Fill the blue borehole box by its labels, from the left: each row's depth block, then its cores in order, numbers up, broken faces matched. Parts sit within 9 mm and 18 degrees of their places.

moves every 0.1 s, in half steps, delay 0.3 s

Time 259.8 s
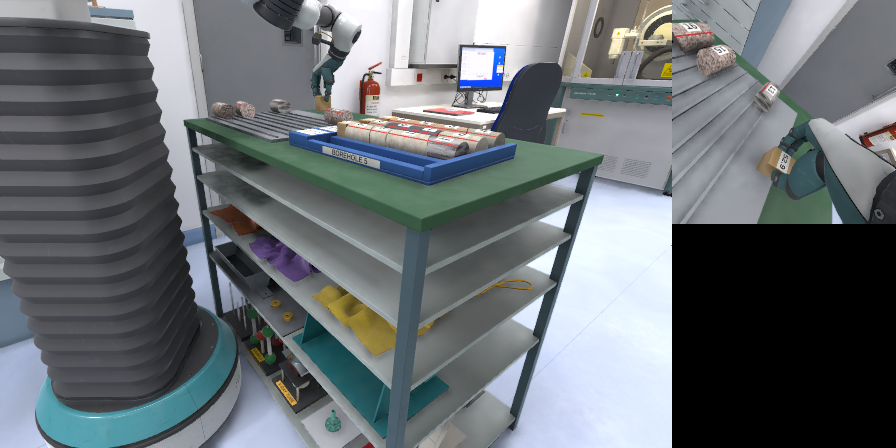C524 R489525570500600500437500578024t515528624i523567625m506567625r490540559l479539554e467467484

R498482429500432500500t503532487r500501499l500501499
R520502420499446503500
R545506416499468503500
R556506422499486503500m500484493r499501499
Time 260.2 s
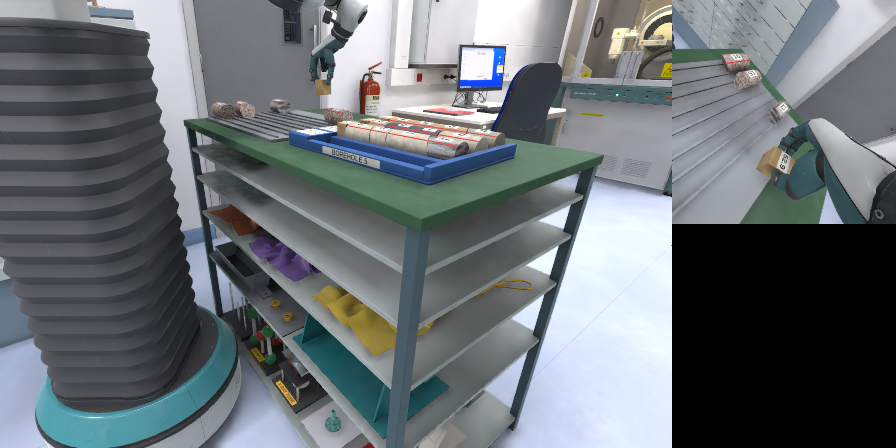C524 R489513562501600500416501554024t515528624i523567625m506567625r490541557l479540552e471459483

R551502435
R535500455499500498500
R522498471
R509496485
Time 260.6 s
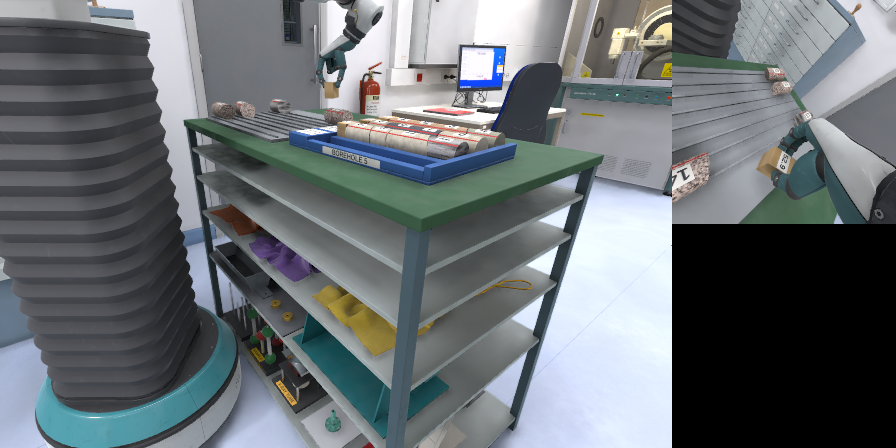C524 R498515548500600500407500536024t515528624i523567625m506567625r490542556l479541551e473455481

hold
hold
hold
hold
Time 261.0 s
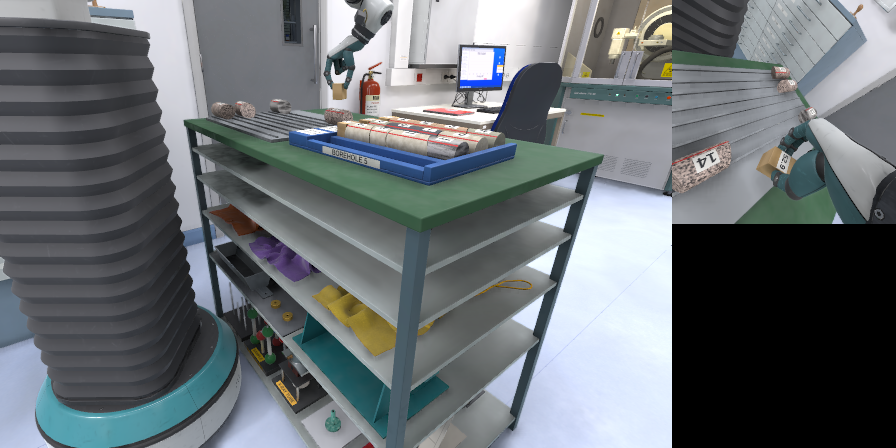C524 R503515543500600500407500536024t515528624i523567625m507567625r490542556l478541551e474452480

hold
R492496497
hold
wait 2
B500500499
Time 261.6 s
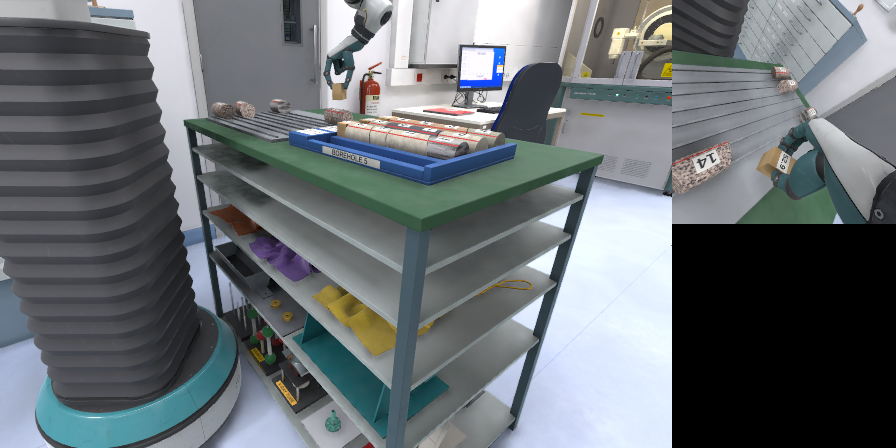C524 R502515543500600500407500536024t515528624i523567625m507567625r490542556l478541551e474452479

B498503492
B495507479
B492512463
B490517449
B488522439
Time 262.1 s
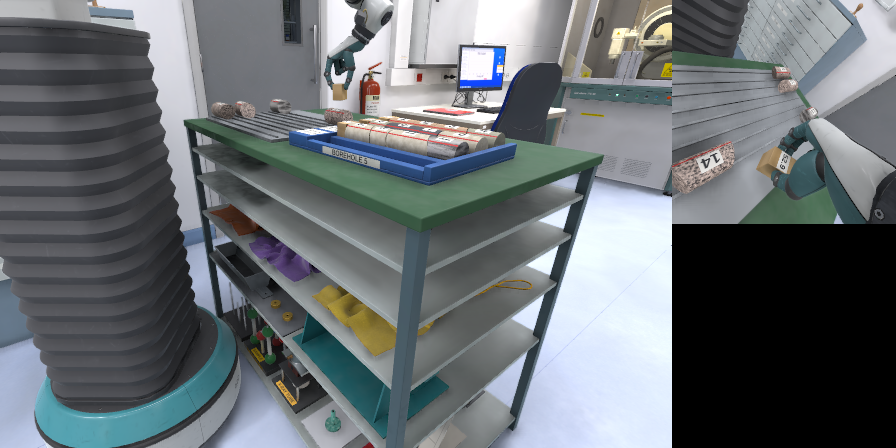C524 R503516541500600499407500538024t515528624i523567625m507567625r490542556l478541551e474452478

B486525431
B486525427
B486525426
B487524430
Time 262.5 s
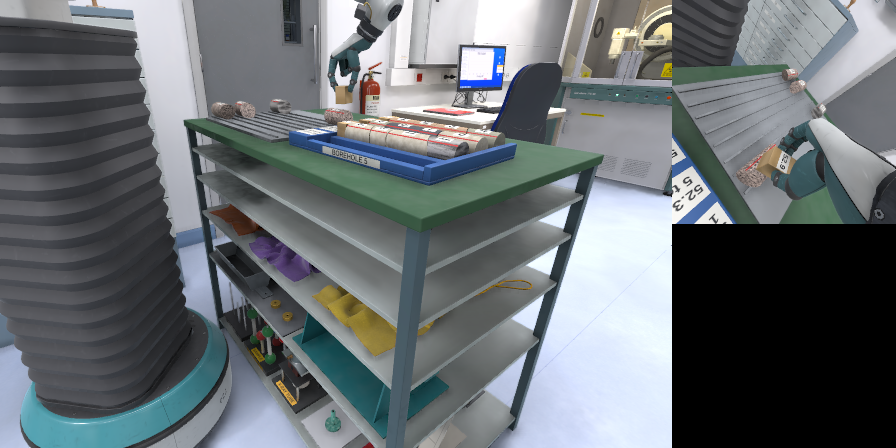C524 R505515511500600500414500551024t515528624i523567625m507567625r490542556l478541551e468451456

B487522435
R496496502 B489518446
B492514459
B495510473
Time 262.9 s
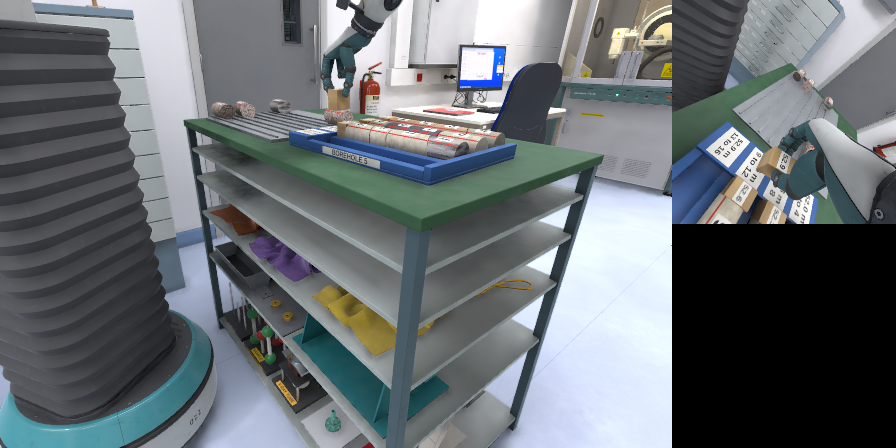C524 R501515471500600500427500569024t515528624i523567625m507567625r490542556l478541551e453452426

hold
hold
hold
hold
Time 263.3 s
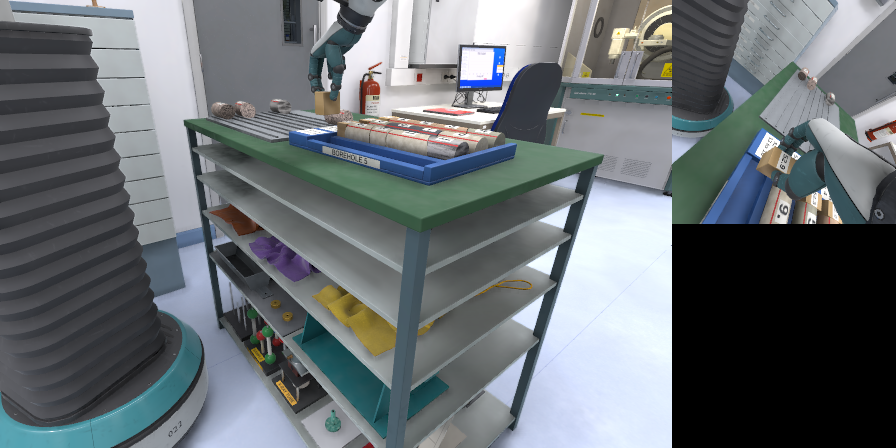C524 R495515451500600500435500576024t515528624i523567625m507567625r490542556l478541551e441452410

hold
hold
R491506499
R493520499
